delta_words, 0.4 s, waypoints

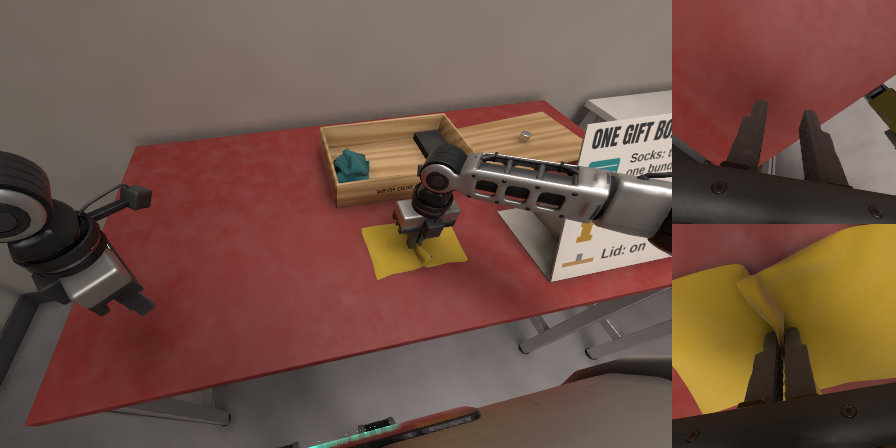R 171 501 342, 0 100 1, 98 0 18, 4. L -285 377 161, 0 100 0, 74 0 -67, 28. Base. Head -12 52. Camera 515, 0 79 62, 100 0 0

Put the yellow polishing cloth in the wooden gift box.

R up 60 away 10 tipaway 0 close 4 L right 0 tipaway 0 B500500500
